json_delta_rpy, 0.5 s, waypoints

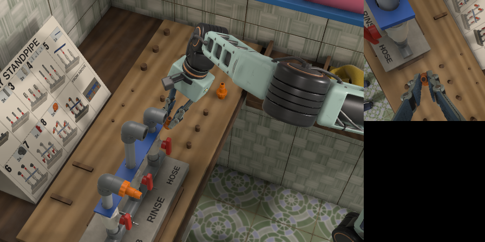R 623 153 132, 23 26 -94, 97 4 25, 16. Base. Camera 68 777 1156, 40 -48 -78, -77 -63 0

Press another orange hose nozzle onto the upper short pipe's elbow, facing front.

{"arm": {"position": {"x": -9.1, "y": 14.8, "z": 13.7}, "rotation": {"roll": -6.6, "pitch": -5.6, "yaw": 7.8}, "grip": 0.00}}
